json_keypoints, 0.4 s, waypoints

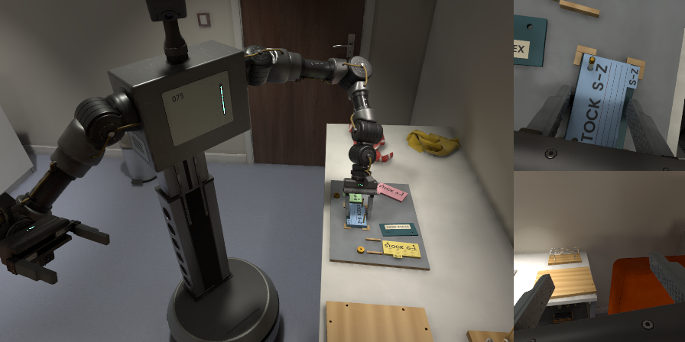R 433 -450 1304, 87 49 -7, 49 -83 27, 110. L 456 374 883, 30 -36 -88, -76 -65 1, 64. Base. Camera 974 -445 1778, -64 48 -60, 64 77 -7
{"right": {"points": [329.1, -508.7, 1312.5, 401.4, -395.9, 1286.6, 465.2, -503.6, 1321.6]}, "left": {"points": [420.1, 416.7, 988.8, 424.3, 346.4, 883.0, 487.9, 401.1, 882.4]}, "base": [0.0, 0.0, 0.000]}

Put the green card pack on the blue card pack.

{"right": {"points": [329.0, -508.7, 1312.5, 401.3, -395.9, 1286.6, 465.0, -503.6, 1321.7]}, "left": {"points": [419.6, 417.3, 1011.0, 423.8, 347.0, 905.1, 487.4, 401.7, 904.6]}}
